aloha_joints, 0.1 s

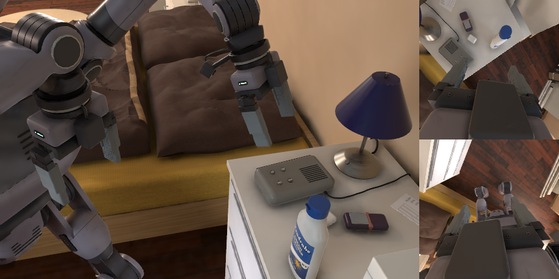R joints 119 7 -82 89 -61 100 -93, 341 12 332, 0 0 -100, 0 -100 0, 94. L joints -31 137 40 97 113 -64 39, 518 300 314, 43 1 -90, 1 -100 -1, 94. Torso joints 331. Camera 719 -228 734, -42 65 -64, 84 55 0
[-0.539, 2.396, 0.697, 1.696, 1.964, -1.117, 0.676, 1.00, 2.080, 0.125, -1.436, 1.561, -1.061, 1.753, -1.623, 1.00, 0.331]

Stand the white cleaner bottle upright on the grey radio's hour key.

[-0.710, 2.440, 0.831, 1.632, 1.806, -1.051, 0.782, 1.00, 2.081, 0.124, -1.435, 1.557, -1.059, 1.755, -1.625, 1.00, 0.330]
